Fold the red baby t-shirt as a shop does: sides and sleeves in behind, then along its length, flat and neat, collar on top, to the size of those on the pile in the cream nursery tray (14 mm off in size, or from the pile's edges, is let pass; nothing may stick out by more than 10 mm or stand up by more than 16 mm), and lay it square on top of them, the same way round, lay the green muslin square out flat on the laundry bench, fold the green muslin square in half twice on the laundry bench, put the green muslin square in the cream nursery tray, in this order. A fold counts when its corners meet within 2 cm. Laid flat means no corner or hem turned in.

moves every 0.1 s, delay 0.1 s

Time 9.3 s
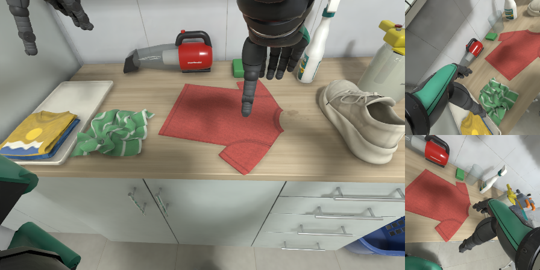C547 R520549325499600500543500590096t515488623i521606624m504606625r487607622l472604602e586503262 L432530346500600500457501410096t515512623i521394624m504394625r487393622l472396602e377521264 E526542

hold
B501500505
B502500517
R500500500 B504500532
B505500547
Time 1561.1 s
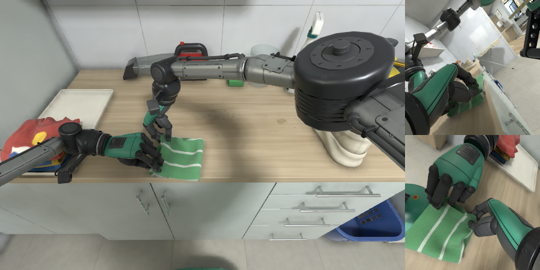C549 R473613349537592489408538513000t517548621i523560625m505555623r490543556l478542551e542536305 L467615324563577498423563510000t515459624i524448625m507448624r490457556l478459551e386570258 E500546

R499500501t500511495i499489496m500494498 L503497498500500503500t502483493i498508496m499507497r500501502l500501501
R499500501501500502500t499506498i499491497m501496499r500499502l500499501e505506501 L504498498500500503500t501498498i499497499m499497500r500501504l501502505
R499500501501500503500t498495502i500497499m501501501r500499504l501498506e510507500 L503498498t500503500i500496500m500496501r500504507
R500500501500500504500t497487503i499500500m501504501r500498508l501498505 L503498499t500510501i500490501m500489501r500502508
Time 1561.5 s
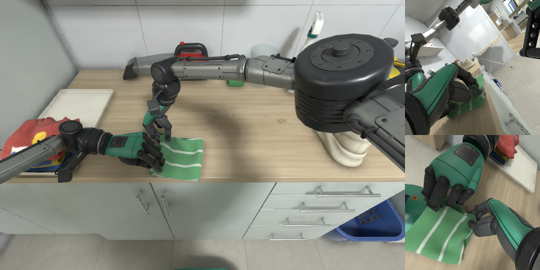C549 R472613349535593490408536513000t518547621i524559625m505555624r490543556l478541551e543537305 L468614324561579498421561510000t515460624i524447625m506448624r490458558l478460552e386569259 E500546

R499499500500500505500t497486503i500501500m500505501r500499505l500499504 L503498500t500508502i500494501m500493501r500501505l500500502
R499500499501500505500t498487502i500504500m500506501 L502498500t500510501i500491501m500491501r500499503l500500502
R499500499501500505500t500495501i500502501m500503501r500500502l500500502 L501498500500500499500t500502500i500498500m500498500r500500502
R498499500501500505500t500496500i500504500m500503500 L501498500t500506500i500494500m500494500r500500501l500500502
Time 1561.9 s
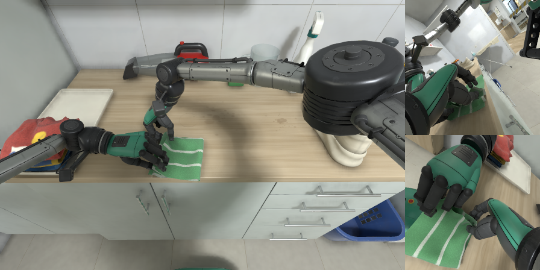C549 R472614349529595491405530513011t515534624i524560625m506560625r490541563l478539556e546538306 L469613323560580498421560510015t515468625i523439626m506438625r490460565l478461557e386569259 E500546

R498499500500500505500i500502500r500500502 L501499499500500498500t500501500i500499500m500499500
R499500499500500504500t500497500i500504500m500503500r500500502l500500502 L501499500500500498500t500505500i500495500m500496500l500500502
R499500500501500504500i500502500m500502500 L500499500500500498500t500502500i500499500m500499500
R499500501501500505500t500496500i500504500m500504500r500499501 Lt500503500i500497500m500497500
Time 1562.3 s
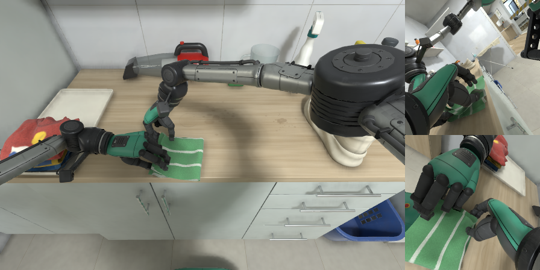C549 R471613349523597491404524513017t515530624i524563625m506563625r490541564l478539558e550539306 L469613323562578498422562510022t515472625i524435626m506434625r490460566l478461558e386569259 E500546

R499500500501500505500t500498500i500502500m500502500 L499500500
R498499500501500506500t500495500i500505500m500505500l501500500 L498499500500500501500t500503500i500497500m500497500
R497499500500500506500t501498500i500502500m500502500 L497499500500500502500t500502500m500499500
R498500500500500506500t501495500i500505500m500505500 L497499500500500503500t500503500i500497500m500498500
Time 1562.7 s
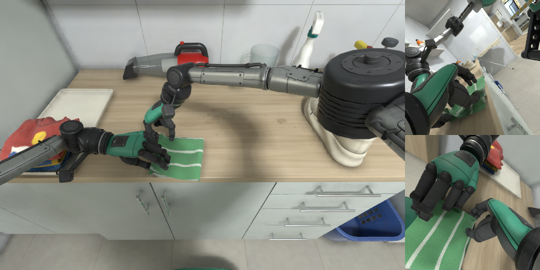C549 R470613349514599493402515513025t514527624i524567625m506567625r490540566l478539559e553541306 L469612324563578498423563510029t515475625i524431626m506431625r490460566l478461560e386569258 E500546

R498500500501500506500t500498500i500501500m500502500 L497499500500500503500
R497499500501500505500t500496500i500504500m500504500 L497498501501500503500t500502500i500498500m500497500
R498500500500500504500t500498500i500502500m500502500 L497499501501500503500m500498500
R498500500500500503500t500496500i500503500m500503500 L496499500500500503500t500502500i500499500m500498500
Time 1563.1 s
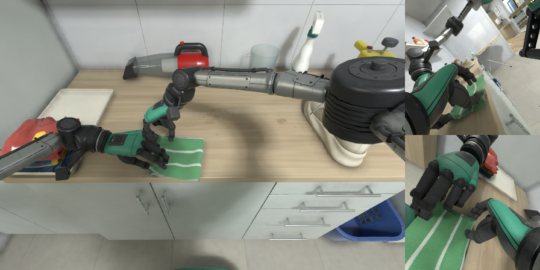C549 R468613349506600494401507513033t515523624i524571625m506571625r490540566l479539559e556543306 L467612324559580499420559511034t515478624i524428626m506429625r490460566l478461560e385568258 E500546

R498499500t500498500 L496499500500500503500i500499500
R498498500500500502500t500497500i500502500m500502500 L497499500500500503500
Ri500502500 L497499500501500503500
R499500500501500502500m500501500 L496499500501500503500
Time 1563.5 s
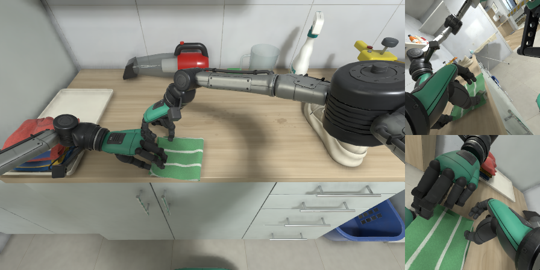C549 R467613350503600494401503513039t515520624i524574626m506574625r490540566l479539559e557544306 L466612324556583499417555511037t514479624i524427626m506427625r490460566l478461560e384566258 E500546

L496498501500500503500
R499500500500500501500 L496498501500500503500
R499499500500500502500 L496499500501500503500
hold
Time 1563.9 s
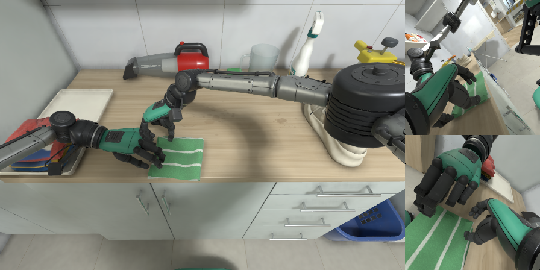C549 R467613350500600495401501513041t515518624i524575626m506575625r490540566l479539559e557545306 L464611324552586499415551511037t514479624i524427626m506427625r490460566l478461560e383565258 E500546

hold
hold
R501498500t500499500m500501500 L499499498499499500500t501501500i500499500m500499500
R502495501i500501500 L498499495
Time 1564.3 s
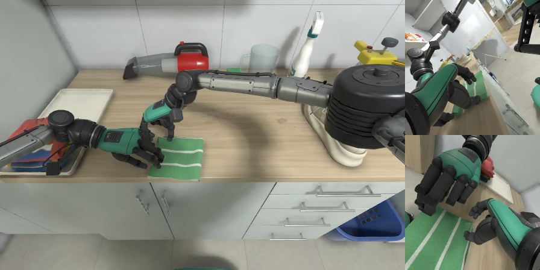C549 R466613350499600495401500513042t515518624i524575626m506575625r490540566l479539559e558545305 L463611324550586500414550511037t514479624i524427626m506427625r490460566l478461560e383564258 E500546

R502493502m500501500 L497499493500498500500
R502493502t500498500i500502500m500502500 L497499492500497499500t500502500i500498500m500499500
R503492503 L497499492499497499500m500499500
R503492503501500500500t500498500i500502500m500502500e502492501 L497499491499497500500t500502500m500498500
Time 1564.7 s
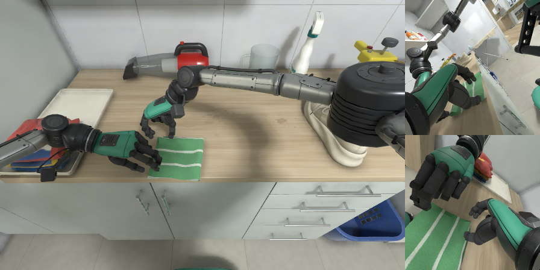C549 R467610351499600495401500513045t515517624i524577626m506577625r490540566l479539559e559544306 L462611321551586501414551508040t515481624i524425626m506426625r490460566l478461560e381562255 E500546

R503492503 L497499491499497500500
R504493504t500498500i500502500m500502500 L496499491499496500500t500502500i500499500m500498500
R504494504 L496499491499496499500
R505495505501500500500t500498500i500502500m500502500 L496500491499496499500t500502500i500498500m500498500
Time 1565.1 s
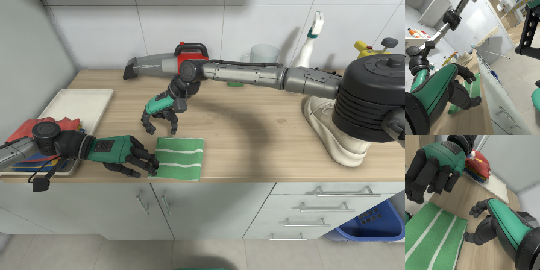C549 R469607352499600496401500513048t515515624i524579626m506579625r490540566l479539559e560542306 L460611318551586503414551502044t515483624i524424626m506424626r490460566l478461560e378559251 E500546

R505497505 L497500491500496500500m500499500
R505499505t500498500i500502500m500502500 L497500491500496500500t500502500i500498500m500499500
R505500505m500501500 L497500491499496499500t500501500
R506500505501501500500t500498500i500502500m500501500 L497501492499495498500t500502500i500498500m500498500
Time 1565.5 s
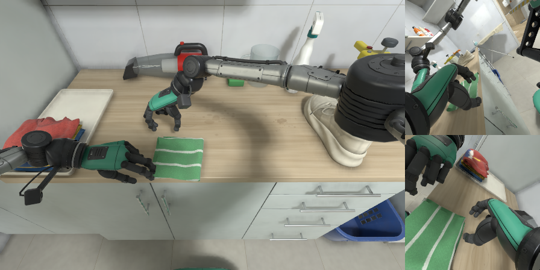C549 R471606355499600496401499513052t514513624i524581626m506581625r490540566l479539559e561541306 L459611314551586505414551497047t515484624i524422626m506422626r490460566l478461560e376554246 E500546

R506500506m500501500 L497502493499495498500t500501500
R506500506t501498500i500502500m500502500 L498503492500495498500t500502500
R506501506501501500500 L498504493500495499500
R506501506t500498500m500502500 L499506493500495499500i500499500m500499500
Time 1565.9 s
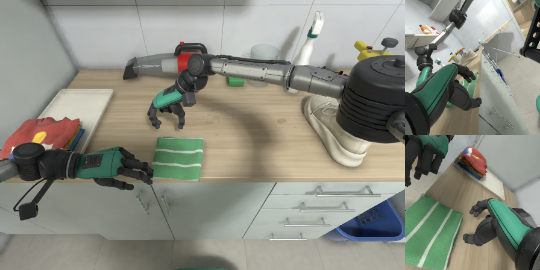C549 R474606357499600498401499514056t515512624i524582626m507582625r490540566l479539559e562542306 L458612311553584509416554490050t515486624i524421626m506420626r490460566l478461560e374550243 E500546

R506501506i500501500 L499507493500495498500
R506501506t500498500i500501500 L499507493499495498500t500502500i500498500m500498500
R506502506501501500500t500499500 L500507493499495499500
R506502506t500499500i500501500m500501500 L500508494500495499500i500498500
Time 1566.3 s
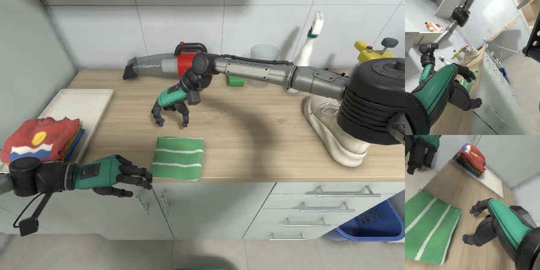C549 R476607360499600498401499515059t515510624i524584626m507584625r490540566l479539559e562543305 L458615308554583512419555483053t515487624i524419626m506419626r490460566l478461560e373548240 E500546

R506502505t500499500i500501500 L500508495500496499500
R506502505i500502500m500502500 L500508496500496499500m500499500
R505503506501500500500t500499500 L500508496500496499500e501506494
R505503505t500499500 L500507496500497499500t500501500i500499500m500499500e501509490
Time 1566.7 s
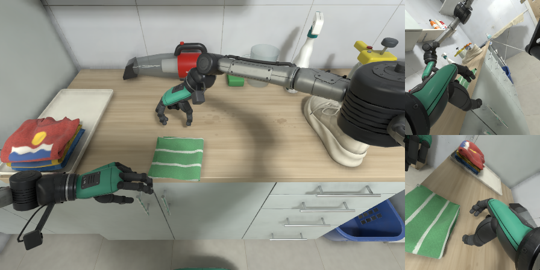C549 R479608363499600499401499516061t515509625i524585626m507585625r490540566l479539559e563544305 L457619306554582516421557478055t515488624i524418626m506418626r490460566l478461560e373547239 E500546

R504503504t500499500 L500507497499497499500e501508492
R504503503500501500500 L500505498500497499500e501505495
R502501502 L500503499
R501500501
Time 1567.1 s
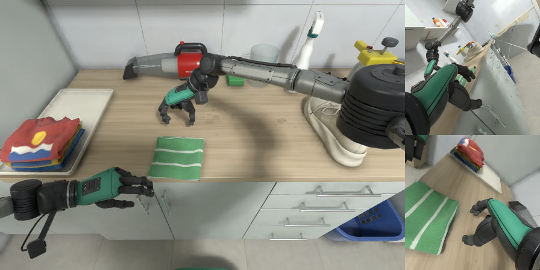C549 R480609364499600500401499517062t515508625i524586626m507586625r490540566l479539559e563545305 L457621305555582518423558474056t515489624i524417626m506418626r490460566l478461560e373550236 E500546

hold
hold
L498501500
L495502501
L493503502e501504497
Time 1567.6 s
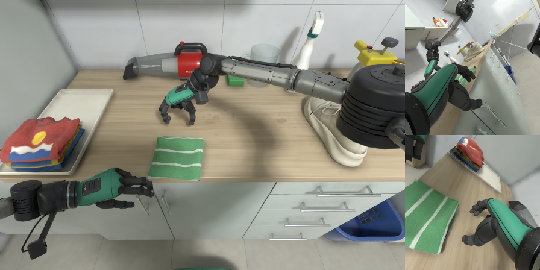C549 R480609364499600500401499517062t515508625i524586626m507586625r490540566l479539559e563545305 L457622305555582518423558474056t515489624i524417626m506418626r490460566l478461560e373550236 E500546

L492503502500501500500e501505496
L491504501e501504497
L490504502e501504497
L490504502e501504497
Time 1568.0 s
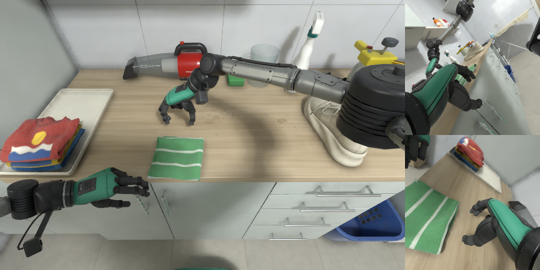C549 R480609364499600500401499517062t515508625i524586626m507586625r490540566l479539559e563545305 L454623306555582517422558475056t515489624i524417626m506418626r490460566l478461560e374552234 E500546

L491504502500501500500e501504498
L493503502e502506498
L494502502e502506497
hold
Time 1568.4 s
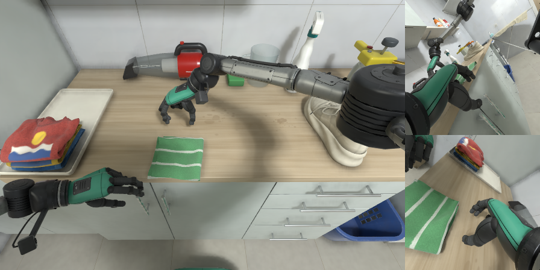C549 R480609364499600500401499517062t515508625i524586626m507586625r490540566l479539559e563545305 L450625306555581517422558476056t515489624i524417626m506418626r490460566l478461560e374554233 E500546

L499500500
hold
hold
L503499500499502502500
L507498501499504504500
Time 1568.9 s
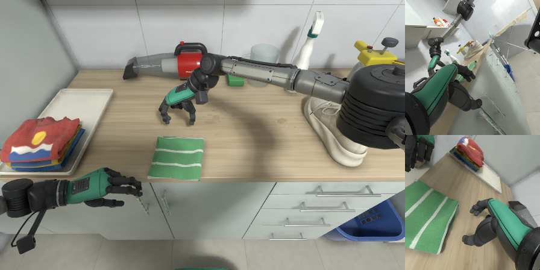C549 R480609364499600500401499517062t515508625i524586626m507586625r490540566l479539559e563545305 L449625307555582517422558476056t515489624i524417626m506418626r490460566l478461560e374555233 E500546

L509497502500505506500e501503504
L510497502500506507500
L511496502500506507500
L511496502500507507500
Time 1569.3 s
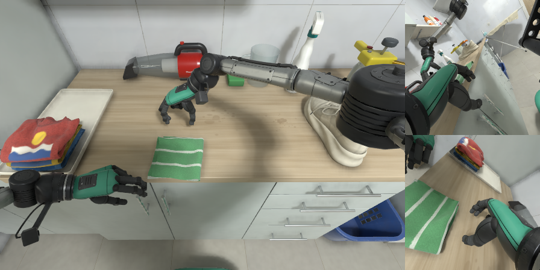C549 R480609364499600500401499517062t515508625i524586626m507586625r490540566l479539559e563545305 L452625307550586512416551481056t515489624i524417626m506417626r490460566l478461560e375556235 E500546

L513496502500508508500
L514496502500508508500
L514495502500508508500
L514495502500508509500
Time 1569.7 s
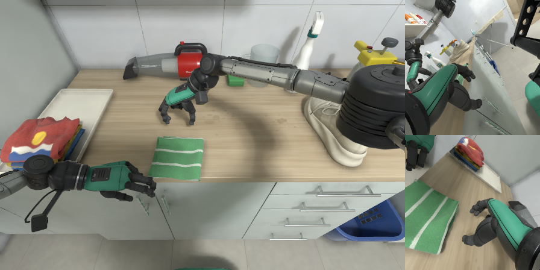C549 R480610364499600500401499517062t515508625i524586626m507586625r490540566l479539559e563545305 L457623308540591507409541491056t515489624i524417626m506417626r490460566l478461560e376558240 E500546

L514496503500508509500
L514496503500508509500
L514495502500508509500
L514495502500508509500
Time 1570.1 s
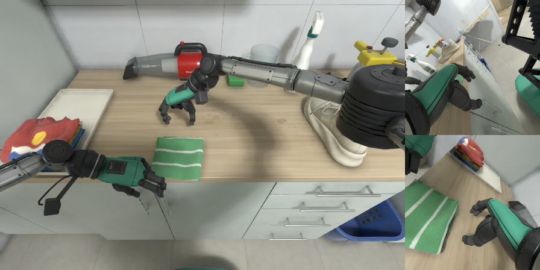C549 R480609364499600500401499517062t515508625i524586626m507586625r490540566l479539559e563545305 L463622309528596503404528502056t515489624i524417626m506417626r490460566l478461560e379563246 E500546

L513496502500508508500
L512497502500507508500
L511497502500506507500
L511497502500506506500
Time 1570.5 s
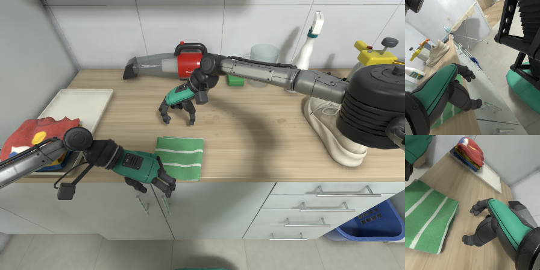C549 R480609364499600500401499517062t515508625i524586626m507586625r490540566l479539559e563545305 L468621310516599500402515513056t515489624i524417626m506417626r490460566l478461560e383568254 E500546

L509497501500505506500
L508497502500504505500
L505498504
L501499506
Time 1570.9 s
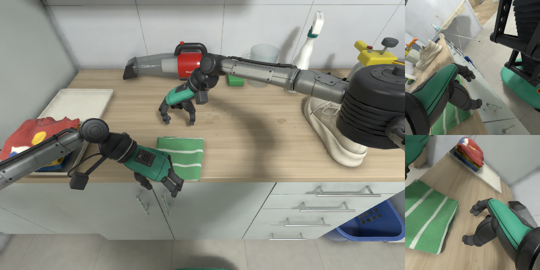C549 R480609364499600500401499517062t515508625i524586626m507586625r490540566l479539559e563545305 L472620311507600498402507521056t515489624i524417626m506417626r490460566l478461560e388571260 E500546

L500499506500501500500
L500499506
L500500506
L500500505
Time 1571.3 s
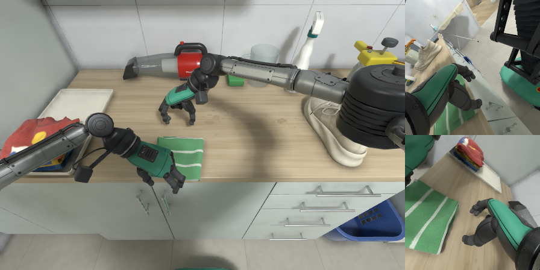C549 R480609364499600500401499517062t515508625i524586626m507586625r490540566l479539559e563545305 L472619313506600498403506522056t515489624i524417626m506417626r490460566l478461560e390571263 E500546

L500499503
L500499502
L500498502
L500498502
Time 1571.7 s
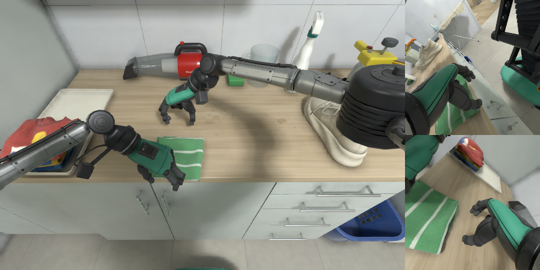C549 R480609364499600500401499517062t515508625i524586626m507586625r490540566l479539559e563545305 L472619315506600498403506522056t515489624i524417626m506417626r490460566l478461560e390572264 E500546

L500498502
hold
L500499501
L500499501
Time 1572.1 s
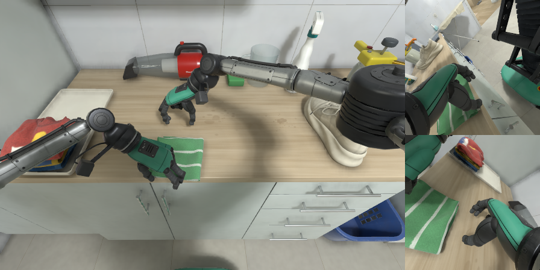C549 R480609364499600500401499517062t515508625i524586626m507586625r490540566l479539559e563545305 L472619316506600498403506522056t515489624i524417626m506417626r490460566l478461560e391572264 E500546

L500499502
L500499502
hold
L500499501t499501500
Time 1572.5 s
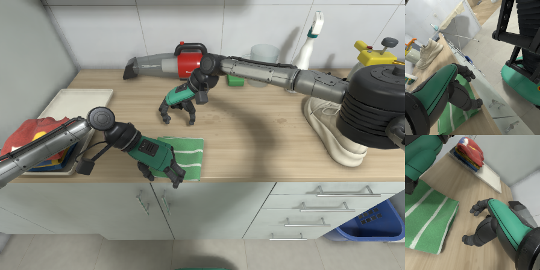C549 R480609364499600500401499517062t515508625i524586626m507586625r490540566l479539559e563545305 L472618316506600498403506522056t516489625i524417626m506417626r490460566l478461560e391572265 E500546

L500499501
L500499501t499501500
hold
hold
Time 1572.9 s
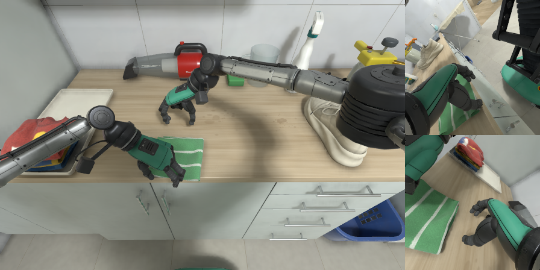C549 R480609364499600500401499517062t515508625i524586626m507586625r490540566l479539559e563545305 L472618317506600498403506522057t515489625i524417626m506417626r490460566l478461560e391572265 E500546

hold
L500500498
hold
L500500497
L500500496
L500500496
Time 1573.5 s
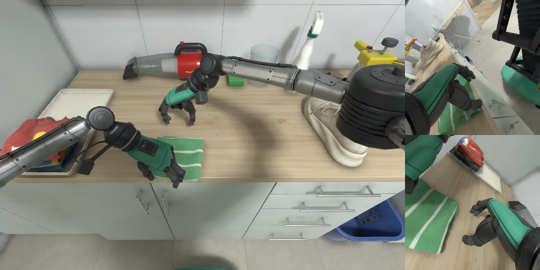C549 R480609364499600500401499517062t515508625i524586626m507586625r490540566l479539559e563545305 L472618316506600498403506522057t515489625i524417626m506417626r490460566l478461560e391572264 E500546

L500500495
L500500495
L500499494
L500499494
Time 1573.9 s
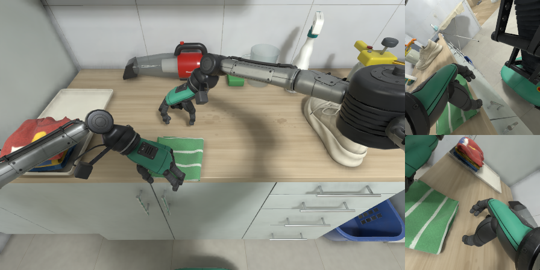C549 R480609364499600500401499517062t515508625i524586626m507586625r490540566l479539559e563545305 L472618314506600498403506522057t515489625i524417626m506417626r490460566l478461560e390571263 E500546

L500499493
L500498492
L500497491
L500497491
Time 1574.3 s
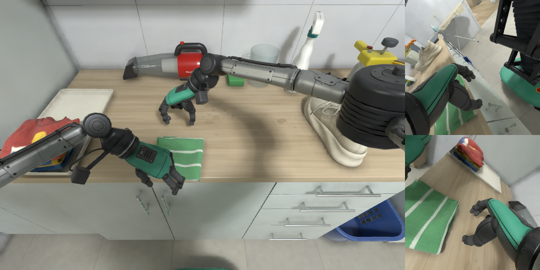C549 R480609364499600500401499517062t515508625i524586626m507586625r490540566l479539559e563545305 L472618311506600498403506522057t515489625i524417626m506417626r490460566l478461560e388571261 E500546

L500498490
L500498489
L500497489
hold
